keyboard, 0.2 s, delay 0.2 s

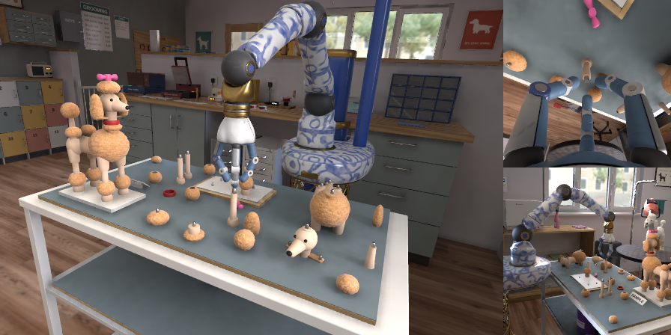R -28 247 669, 0 100 0, 89 0 -45, 29, tips 0 -22 146, 19 11 146, -20 12 146. Base. Camera 385, 2 31 95, 100 -5 0

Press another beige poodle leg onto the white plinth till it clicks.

> z2
